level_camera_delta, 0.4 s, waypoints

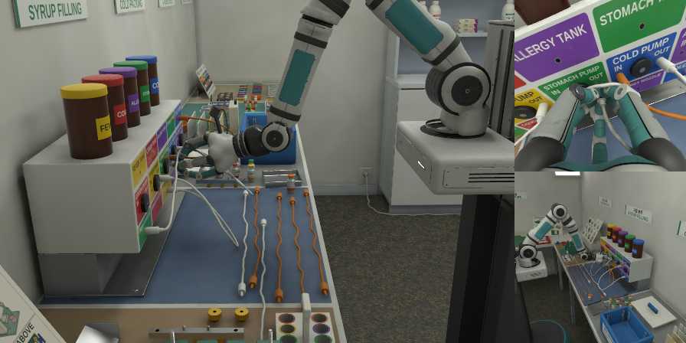R -196 396 1222, -94 30 15, 33 90 27, 8, tips 0 -9 145, 10 -4 146, 9 10 146, -9 11 146, -11 -4 146. Base. Camera 1375, -1 33 94, 100 2 0

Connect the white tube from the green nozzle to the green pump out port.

R498499503500499500514t500523483i468511472m478471471r521472473l534512471 B500500500
